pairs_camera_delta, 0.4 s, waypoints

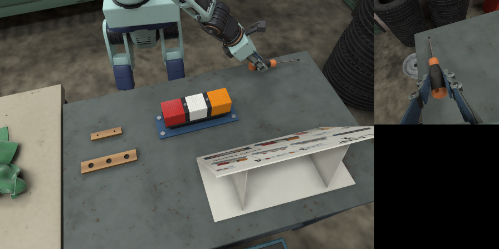R 254 -217 872, 63 24 73, 26 83 -49, 32. Camera 720, -4 -50 -86

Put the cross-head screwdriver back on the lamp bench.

position x=+8 y=+8 z=+28 rotation rx=+0.8 ry=+3.0 rz=-1.8 grip=-32
